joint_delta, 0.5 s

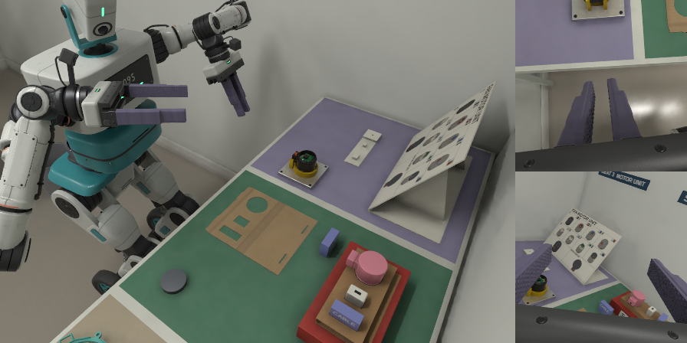R joints 49 55 0 144 -114 72 24, 444 -172 1167, 85 52 -7, 52 -83 19, 128. L joints 106 50 -79 130 -92 94 74, 416 163 946, 43 -5 -90, -12 -99 -1, 18. Torso joints 229. Base. Camera 820 -662 1531, -29 68 -68, 92 40 1

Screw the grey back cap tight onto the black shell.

R497501504500503499498500 L500497500498500501501500 B509498362
